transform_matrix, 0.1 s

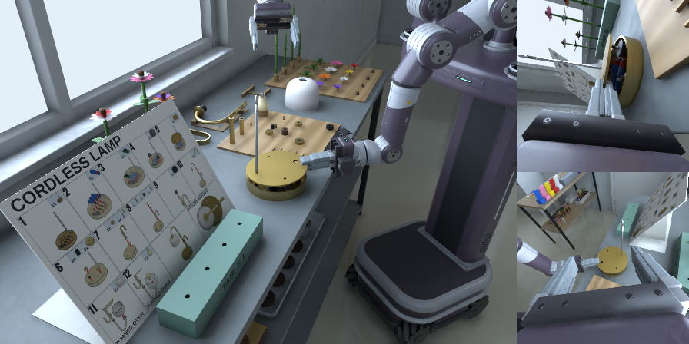R 606 -146 1122, 30 82 -49, 94 -34 -1, 94. L 601 22 857, 96 -28 -10, -9 2 -100, 4. Base. Camera 1099 787 1421, -36 -76 -55, -90 43 0
right matrix: 0.172 0.940 0.296 0.606 0.455 -0.342 0.822 -0.146 0.874 -0.007 -0.486 1.122; gripper: 0.094
left matrix: -0.281 -0.095 0.955 0.601 -0.960 0.016 -0.280 0.022 0.011 -0.995 -0.096 0.857; gripper: 0.004
base: 0.000 0.000 0.000

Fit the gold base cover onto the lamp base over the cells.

left matrix: -0.279 -0.090 0.956 0.601 -0.960 0.016 -0.279 0.022 0.010 -0.996 -0.091 0.850; gripper: 0.000
